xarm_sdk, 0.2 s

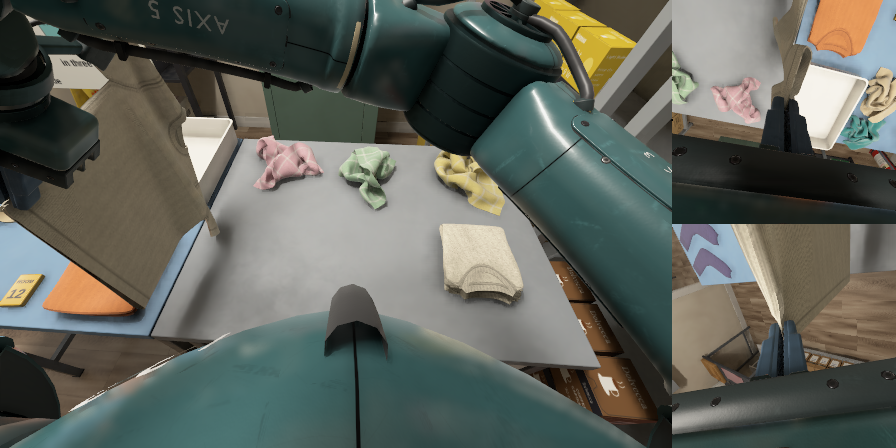R 275 317 1169, -1 57 -82, 1 -82 -57, 3. L 515 323 1244, 0 1 -100, 0 100 1, 3. Base. Head 3 51. Camera 105 4 1351, 63 3 -78, 5 -100 0
right.set_servo_cartesian([275.1, 316.6, 1168.6, -145.1, 0.1, 0.7])
right.set_gripper_position(24)
left.set_servo_cartesian([514.8, 322.8, 1244.4, 179.6, -0.1, 179.8])
left.set_gripper_position(24)
base.move(0.0, 0.0, 0.0)
head.move(3.0, 51.1)

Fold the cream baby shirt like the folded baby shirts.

right.set_servo_cartesian([275.2, 314.6, 1164.6, -145.0, 0.1, 0.7])
right.set_gripper_position(1)
left.set_servo_cartesian([514.9, 320.8, 1240.4, 179.6, -0.1, 179.8])
left.set_gripper_position(6)
base.move(-0.1, -0.1, 0.0)
